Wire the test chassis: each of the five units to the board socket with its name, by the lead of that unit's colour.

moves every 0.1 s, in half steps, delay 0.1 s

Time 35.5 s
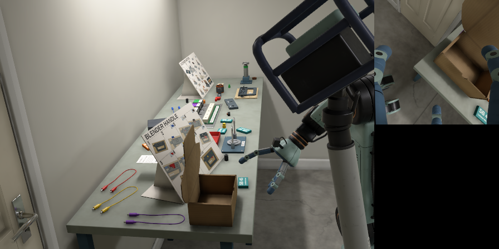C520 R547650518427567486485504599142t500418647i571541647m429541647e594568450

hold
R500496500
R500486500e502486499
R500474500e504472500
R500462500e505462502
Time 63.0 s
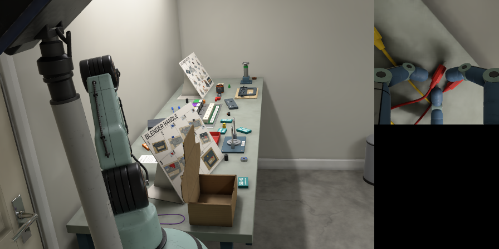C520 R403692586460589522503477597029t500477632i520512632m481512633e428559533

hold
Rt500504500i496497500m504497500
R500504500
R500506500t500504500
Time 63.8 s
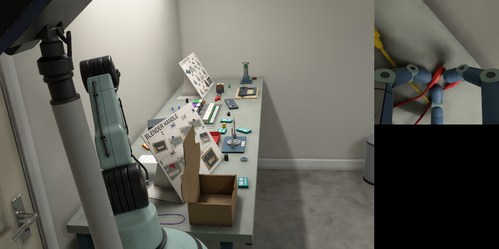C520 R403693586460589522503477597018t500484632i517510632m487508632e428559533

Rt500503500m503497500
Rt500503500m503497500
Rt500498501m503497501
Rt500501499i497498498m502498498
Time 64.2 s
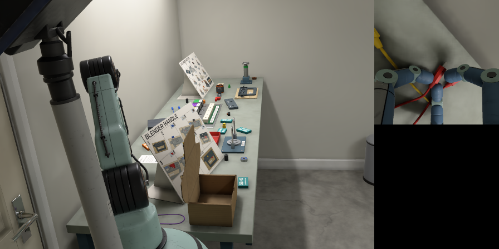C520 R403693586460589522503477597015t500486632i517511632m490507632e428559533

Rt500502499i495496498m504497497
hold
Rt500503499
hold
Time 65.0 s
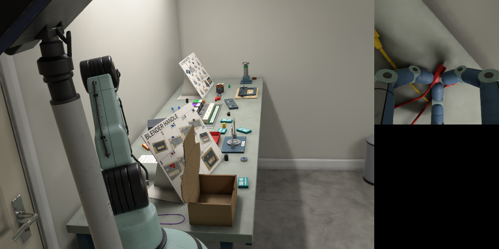C520 R403693586460589522503477597011t500486632i514509630m492507632e428559533

R500490500
R500484500t500504498i498498499m504496497
R500478500t500504498i497498499m504496497
R500474500t500502499i499500500m502498499
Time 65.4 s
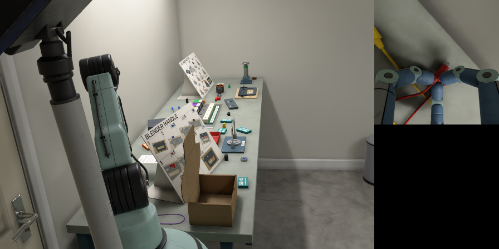C520 R403690586460589522503477597008t500487631i512507630m493506631e429558532

R500472500t500502499i499500500m502497498
R500474500t500503499i499500500m503497498
R500484500t500502499i500500501m502498498
hold
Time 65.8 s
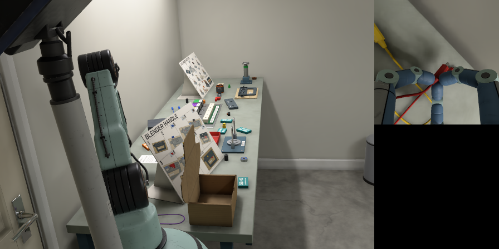C520 R403684586460589522503477597007t500488631i511506630m492506632e429554528

R500500500m503497498
Rt500502499i499499499m504497497
R500498500t500503498i498499498m505496496
R503492501500498500500
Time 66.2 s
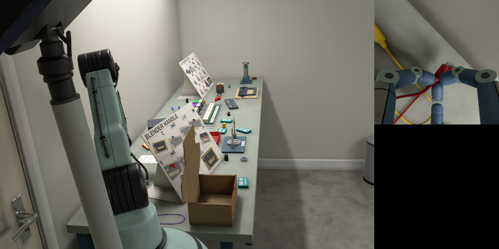C520 R403684586460589522503477597007t500488632i511506630m493506632e429553528

R503480501t500504498i497498499
R503458501502498499500
R503438501504498498500i498499500
R503418503506496499500t500504498m505495496
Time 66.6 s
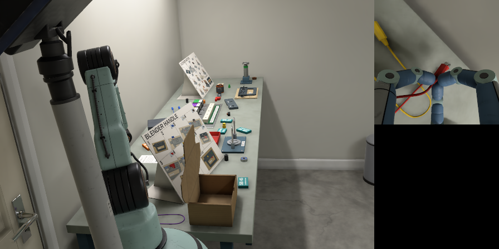C520 R403676587460589523501476597004t500489631i508505629m493506632e431548523

R503406503506494499500
R504400505508494498500
R504394505510492498500t500505497i499499499m507494495
R504394505512490497500i498499499m507494494
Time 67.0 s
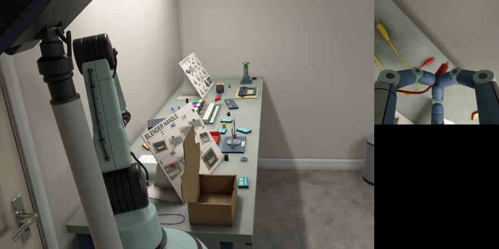C520 R404654588460588527496469595003t500489631i508505629m493506632e433538509

R502396505511490495500t500506496i497498498m508493493
R503394507511490495500t500505497i498499499m507494494
R502396508511490495500t500506497i497499499m508493494
R502394508511490495500t500504498i500500501m505494495
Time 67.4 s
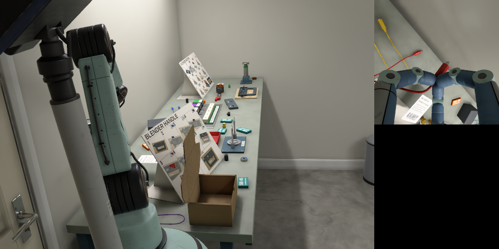C520 R405634589461587531489462592003t500490631i508504628m494506632e435533498

R501396506510492493500t500505498i499500500m506494495
R501394506510492493500m506494495
R501396506509490491500
R501396506509490491500
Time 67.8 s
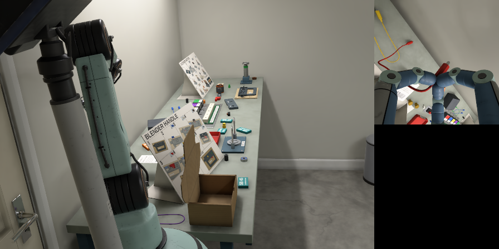C520 R406611590463586535481456588002t500490632i508504629m494506633e436529487

R502392505508490490500
R504396500508490490500
R508394498509490487500
R513394494510488482500t500506497i497498499m508493494
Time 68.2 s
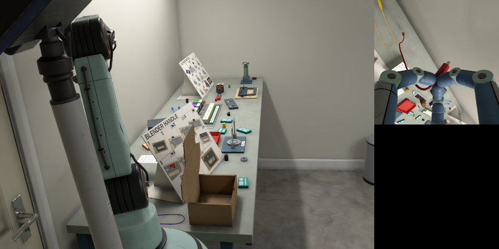C520 R407588591468587538471453583002t500490632i508504629m494507633e437528481

R514396492511486480500t500506496i496498498m509492493
R507406492511486475500t500507496
R503414492511484471500m510491492
R502438495509484472500i496498498
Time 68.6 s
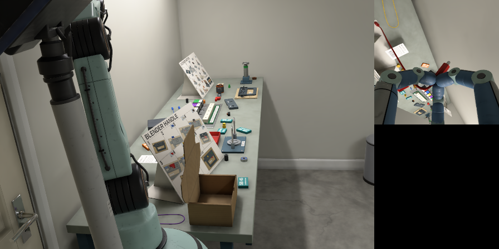C520 R409564589480588542452454574002t500491633i507504629m494507633e437528479

R503460497508484474500t500507495
R507486492506488480500
R510506489504492485500
R507510490503496492500t500506496i498500499m507493493
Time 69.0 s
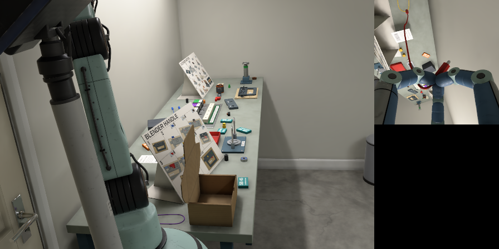C520 R411560588489589545439459568001t500491633i507503629m494506634e436528479

R503504497501498497500
hold
hold
hold
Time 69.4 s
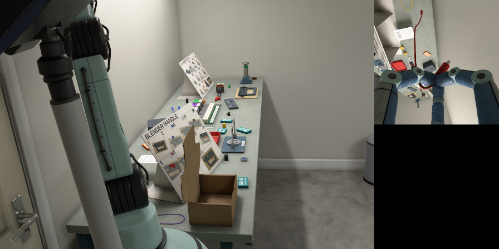C520 R412561587491589545437460567001t500491633i507503629m494506634e437527477

hold
hold
hold
hold
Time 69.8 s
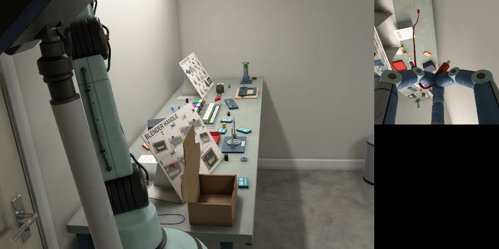C520 R412561587491589545437460567001t500491633i507503629m494506634e437527477

hold
hold
hold
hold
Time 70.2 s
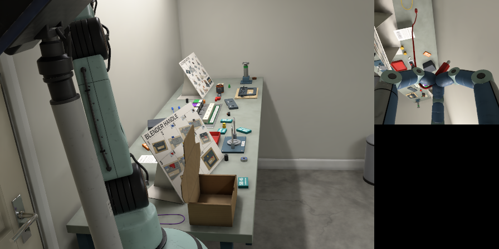C520 R412561587491589545437460567001t500491633i507503629m494506634e437527477

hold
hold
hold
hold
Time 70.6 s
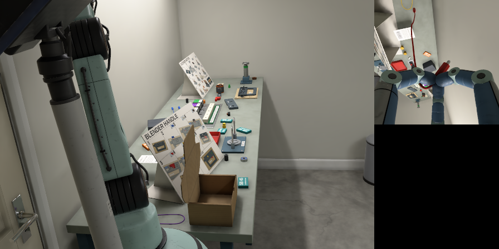C520 R412561587491589545437460567002t500491633i507503629m494506634e437527477

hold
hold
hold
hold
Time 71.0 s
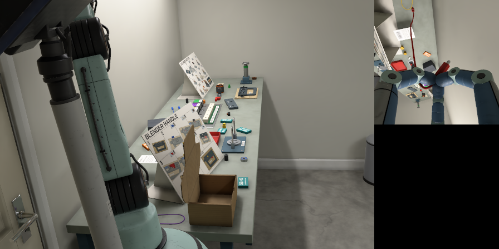C520 R412561587491589545437460567002t500491633i507503629m494506634e437527477

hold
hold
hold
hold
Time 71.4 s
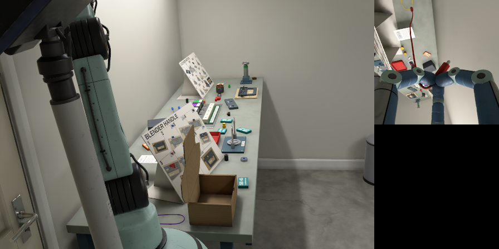C520 R412561587491589545437460567002t500491633i507503629m494506634e437527477

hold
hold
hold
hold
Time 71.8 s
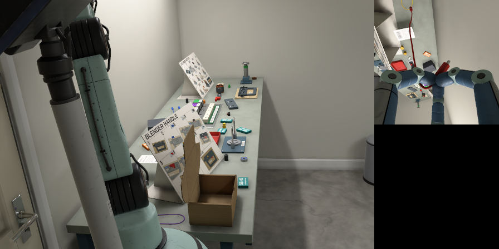C520 R412561587491589545437460567002t500491633i507503629m494506634e437527477

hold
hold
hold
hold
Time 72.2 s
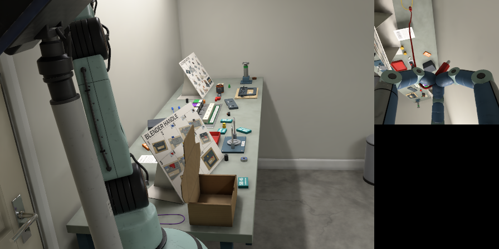C520 R412561587491589545437460567002t500491633i507503629m494506634e437527477

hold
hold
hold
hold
R500498500502496499500
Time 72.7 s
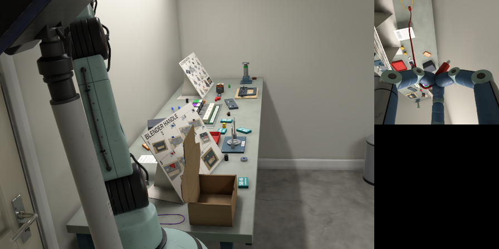C520 R412561587491589545437460567002t500491633i507503629m494506634e437527477

R503496501504492500500
R503498503505490498500
R503504503503490497500
R501506502501494497500
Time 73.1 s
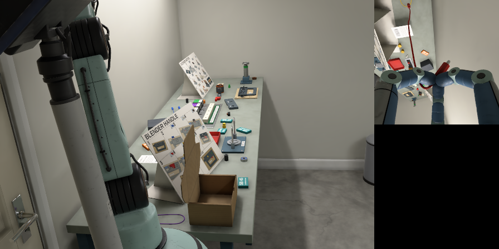C520 R412560588489588547433459562002t500491633i507503629m494506634e437527476

hold
hold
R500498500
hold
